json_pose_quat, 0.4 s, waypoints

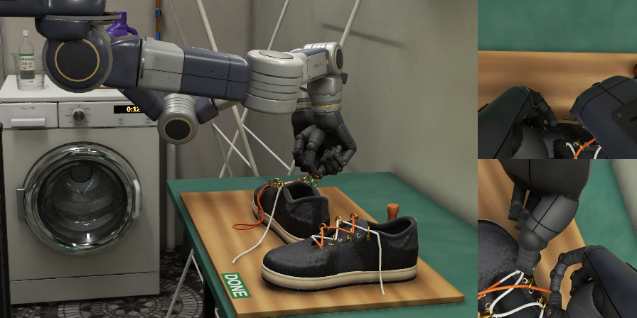R 544 -20 113, -43 -32 -85, 79 34 -52, 0, tips 19 39 107, 24 50 109, 7 45 63, -10 43 56, -22 42 51. L 542 42 111, -49 -63 -60, -66 -19 73, 9, tips 17 -30 106, 18 -64 108, 6 -43 74, -10 -40 66, -21 -39 60. Base. Camera 68 -1384 526, 22 94 -25, 98 -22 3
{"right": {"position": [0.544, -0.020, 0.113], "rotation": [0.098, -0.515, -0.811, 0.258], "gripper": 0.000, "thumb": [0.019, 0.039, 0.107], "index": [0.024, 0.050, 0.109], "middle": [0.007, 0.045, 0.063], "ring": [-0.010, 0.043, 0.056], "little": [-0.022, 0.042, 0.051]}, "left": {"position": [0.542, 0.042, 0.111], "rotation": [0.444, 0.768, -0.458, -0.052], "gripper": 0.009, "thumb": [0.017, -0.030, 0.106], "index": [0.018, -0.064, 0.108], "middle": [0.006, -0.043, 0.074], "ring": [-0.010, -0.040, 0.066], "little": [-0.021, -0.039, 0.060]}, "base": [0.000, 0.000, 0.000]}

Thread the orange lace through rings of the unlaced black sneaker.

{"right": {"position": [0.553, -0.045, 0.131], "rotation": [-0.017, -0.558, -0.815, 0.154], "thumb": [0.018, 0.049, 0.102], "index": [0.021, 0.042, 0.103], "middle": [0.007, 0.046, 0.063], "little": [-0.022, 0.042, 0.052]}, "left": {"position": [0.549, 0.007, 0.126], "rotation": [0.440, 0.753, -0.490, 0.008], "thumb": [0.017, -0.029, 0.106], "index": [0.017, -0.065, 0.108], "middle": [0.006, -0.043, 0.075], "little": [-0.021, -0.039, 0.059]}}
